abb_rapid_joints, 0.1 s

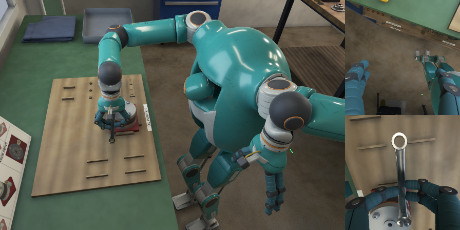R joints 85 40 -61 99 80 -98 93, 459 -61 92, 4 -1 -100, 95 -31 4, 8, tips 0 -14 129, 12 11 130, -12 11 130. L joints 95 129 -61 134 -57 96 -59, 233 399 265, 1 0 -100, 0 -100 0, 126, tips 0 75 145, 12 -74 147, -12 -74 147. Torso joints 471. Base. Camera 602 619 822, -36 -62 -69, -90 43 7
T_ROB_R: MoveAbsJ [85.2,39.9,-60.8,99.4,80.4,-97.9,93.0], vmax, fine, tool0;
T_ROB_R: g_MoveTo 8.0;
T_ROB_R: Set_thumb [0.0,-14.0,129.2];
T_ROB_R: Set_index [11.5,11.2,130.2];
T_ROB_R: Set_middle [-11.5,11.1,129.9];
T_ROB_L: MoveAbsJ [95.0,128.6,-60.7,133.5,-57.2,96.5,-58.6], vmax, fine, tool0;
T_ROB_L: g_MoveTo 126.1;
T_ROB_L: Set_thumb [0.0,75.1,145.4];
T_ROB_L: Set_index [11.5,-74.0,146.5];
T_ROB_L: Set_middle [-11.5,-74.0,146.5];
Set_torso [470.5];
Set_base [0.0,0.0,0.0];

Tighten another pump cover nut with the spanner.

T_ROB_R: MoveAbsJ [84.4,40.1,-60.8,98.9,80.7,-97.5,91.8], vmax, fine, tool0;
T_ROB_R: g_MoveTo 0.0;
T_ROB_R: Set_thumb [0.0,-4.1,123.5];
T_ROB_R: Set_index [11.5,3.0,126.1];
T_ROB_R: Set_middle [-11.5,2.4,124.8];
Set_base [0.0,-0.1,0.0];
